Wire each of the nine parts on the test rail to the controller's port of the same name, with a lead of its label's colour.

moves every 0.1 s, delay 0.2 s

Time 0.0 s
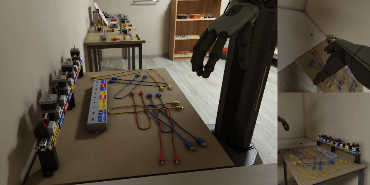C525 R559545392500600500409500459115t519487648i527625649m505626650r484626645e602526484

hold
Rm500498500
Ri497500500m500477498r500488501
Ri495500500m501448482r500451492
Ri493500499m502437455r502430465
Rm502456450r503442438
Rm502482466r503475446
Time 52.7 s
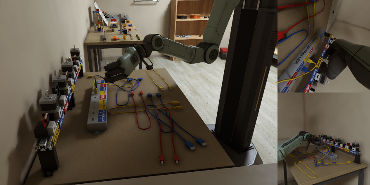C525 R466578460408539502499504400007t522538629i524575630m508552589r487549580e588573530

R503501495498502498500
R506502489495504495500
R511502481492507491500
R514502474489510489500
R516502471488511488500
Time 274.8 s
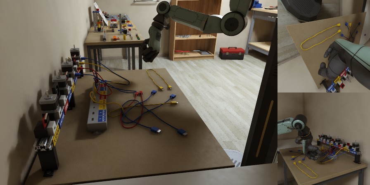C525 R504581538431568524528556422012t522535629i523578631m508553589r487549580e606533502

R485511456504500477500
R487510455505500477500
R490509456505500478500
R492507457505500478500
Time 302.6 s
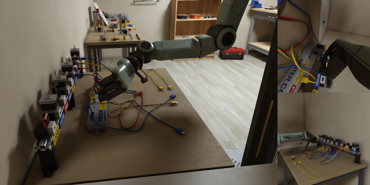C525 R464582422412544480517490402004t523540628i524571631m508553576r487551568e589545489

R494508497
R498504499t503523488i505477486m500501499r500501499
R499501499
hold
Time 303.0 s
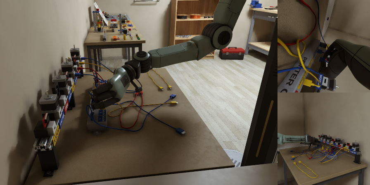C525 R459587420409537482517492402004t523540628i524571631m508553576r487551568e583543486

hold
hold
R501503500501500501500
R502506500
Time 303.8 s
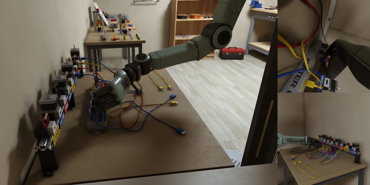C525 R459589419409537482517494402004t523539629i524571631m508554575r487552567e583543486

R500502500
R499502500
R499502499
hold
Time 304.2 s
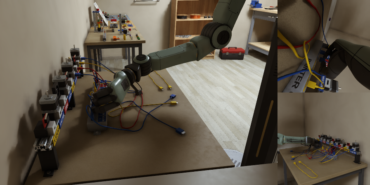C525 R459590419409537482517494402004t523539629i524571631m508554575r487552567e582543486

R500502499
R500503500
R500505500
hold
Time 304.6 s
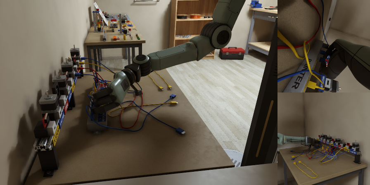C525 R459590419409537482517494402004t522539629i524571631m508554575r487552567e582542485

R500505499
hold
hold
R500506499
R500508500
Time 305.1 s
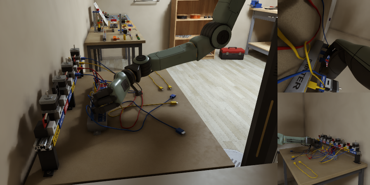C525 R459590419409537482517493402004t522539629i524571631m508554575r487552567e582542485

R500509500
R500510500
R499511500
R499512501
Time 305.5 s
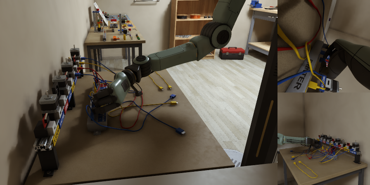C525 R459591419409537481517493402004t522540629i524571631m508554575r487552567e581542485

hold
R498510500
R497508500
hold
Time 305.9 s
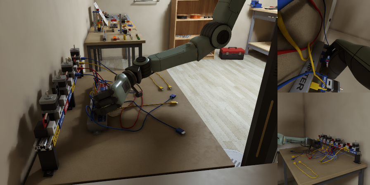C525 R460592419409537481518493402004t520540628i524571632m508554575r487552567e581542485

hold
R498501501t505523488m500500501r500500501
R499497500t504516492i503484490m500499504r500499504
Rt503504497i501496496m500499507r500498506
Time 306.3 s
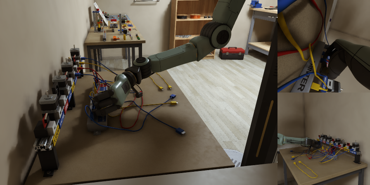C525 R459593419409537481518494402004t520540628i524571632m508554575r487552567e581542485

R499496500t502497500i500505499m500499511r500496509
R499491500503497501500t502496500i500506499m500500507r500497508
R499487499506494500500i499506500m500501504r500499506
R499489498506494500500i499502500m500500503
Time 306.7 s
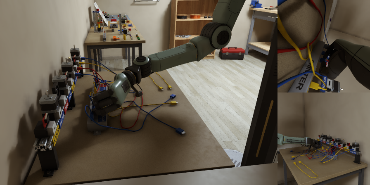C525 R459592419409537482518495402006t522538628i524574630m508553585r487548575e582543486

R498493499505495500500
R499497500503497500500
Rt499500500
R500500500
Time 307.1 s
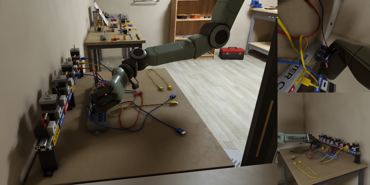C525 R459587419411539477526503404010t523536628i523577630m508553589r487548580e580542486

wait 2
R500501500
R500502500t500501500i500499500
Rt500505500i500495500
Rt500504500
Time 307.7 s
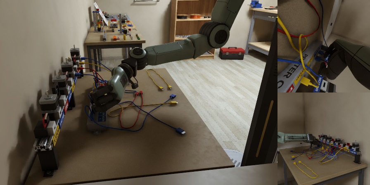C525 R459588418411539477526503404010t522536628i523577630m508553589r487548580e580542485

Ri500495500
Rt500501500i500495500
Rt500501500i500495500
Rt500502500i501495500
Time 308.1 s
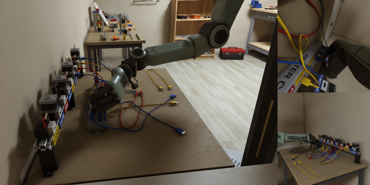C525 R459588418411539477526503404004t522540628i524572630m508553589r487548580e580542485

Rt500504500i501495500
Rt500504500i501495500
Rt500504500
Rt500504500i500497500
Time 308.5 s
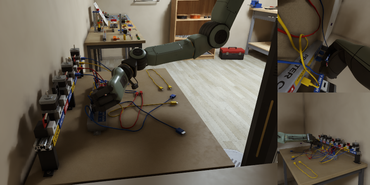C525 R459588418411539477526503404000t522542629i525566631m508553589r487548580e580542485

R501502500t500504500i499500500
R501503500t500502500
R501504501t501504497i501495497m500500499r500500499
R501505501m500500498r500501498
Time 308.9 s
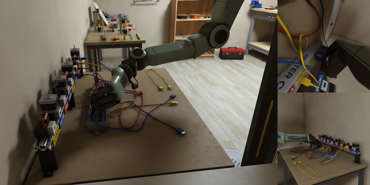C525 R459588418411539477526503404000t522545629i525564632m508553589r487548580e580542485

R501506501
R501507502m500500498r500500498
R501508502r500500499
R502509502
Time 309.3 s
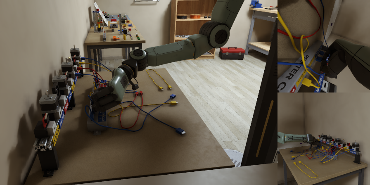C525 R459588418411538477526503404000t521546628i525564631m508553587r487549578e580542485

R502510501
R502511501
R502511501
hold
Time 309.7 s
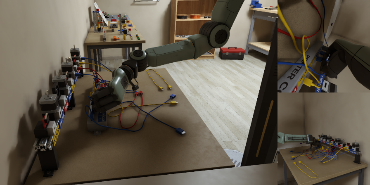C525 R459589419410538477526503404000t521546628i525564631m508553586r487549577e580542485

hold
R501505500t501503499i501497499
R501500500t501498500i500503500m500500501r500500501
R500498500t501492500i499511500m499500502r500500502
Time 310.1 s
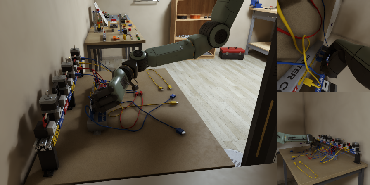C525 R459589419410538477526503403000t521545628i525564631m508553586r487549577e579542485

R500498500t500491501i498513500m499500503r500500503
R503496500t500493500i498510500m500500502
R506495501i499504500
R510492502
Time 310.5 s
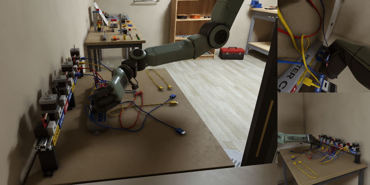C525 R459589419411539477526503404005t522539629i524573631m508553588r487549579e580542486

R515489504
R520484505
R520480506
R515483504
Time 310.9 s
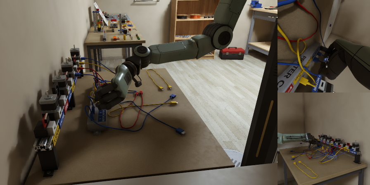C525 R463585420411539477526503404010t522536628i523577631m508553589r487549580e585544487

R509490502
R504496501
hold
hold
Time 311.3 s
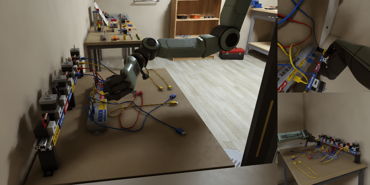C525 R470578422411539477526503404010t522536628i523577631m508553589r487549580e593546489

R504500505499502497500t500501501i500498500
R508501511497505493500t500502500i500497499r500500499
R513503518494508489500t500501500i500499500r500499500
R518503525491511486500
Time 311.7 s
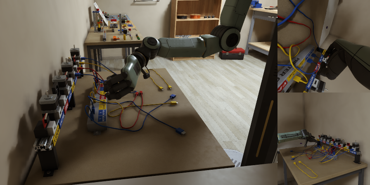C525 R471578423411540478525502403010t522536629i523577631m508553589r487549580e594546490

R523504532489514482500
R526504536488516479500
R526505538487518478500
R526506539487518477500
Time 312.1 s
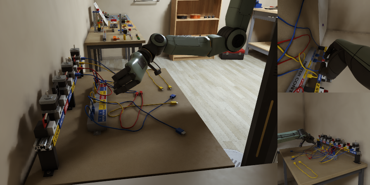C525 R479580434419557485508486401008t522537629i523576631m508553589r487548580e603548493

R526507539488518477500
R525507539489519477500
R525507539489519477500
R526508539488519477500
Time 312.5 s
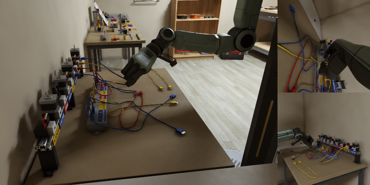C525 R492583451440579491474470408008t522537629i523576631m508553589r487548580e615549496

R526509539488519477500
R525509539489518477500
R524511540489518476500
R524514539489518476500
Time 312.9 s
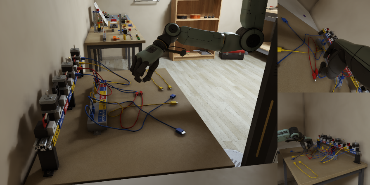C525 R504587468468594488440470426008t522537629i523576631m508553589r487548580e623548496

R523516537490517478500
R521517534491515479500
R517515528493513483500
R513512521495510487500
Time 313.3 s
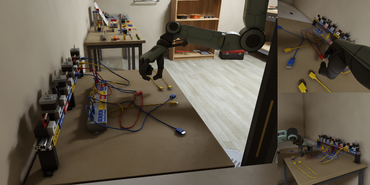C525 R516593485496597476415484450008t522537629i523576631m508553589r487548580e624548494

R508508512498505492500
R503503506500502496500
R501501502500501498500
R501501501
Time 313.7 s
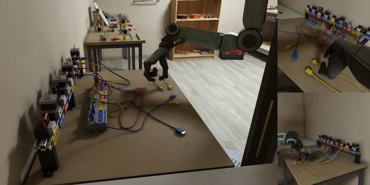C525 R523598494511594466406498465008t522537629i523576631m508553589r487548580e622548493

hold
hold
hold
R502502493499499499500
R505504486498497499500
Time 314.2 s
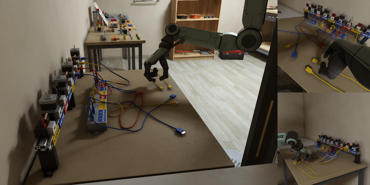C525 R523598494512593466406500466008t522537629i523576631m508553589r487548580e622548493

R507505484497497499500
R506505485497497499500
R503508490
R500511495
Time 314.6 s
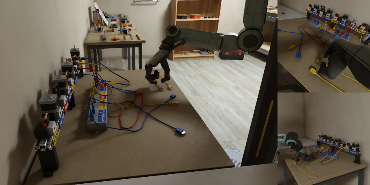C525 R525600489515592464407500463008t522537629i523576631m508553589r487548580e623548493

R497508497
R494503497
R492501497
R492500497
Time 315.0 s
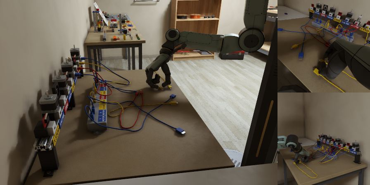C525 R526604486516592463408500461008t522537629i523576631m508553589r487548580e623548493

R492500498
R493501498
R496501500
R500502503t500499500i500498500
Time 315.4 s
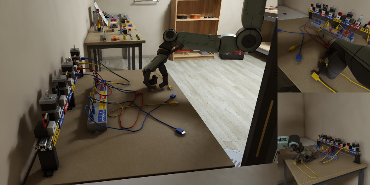C525 R522604485516592463408500461008t522537629i523576631m508553589r487548580e620549495

R501503504i501495500
R500503503i501495500
Ri501495500
Ri500495500
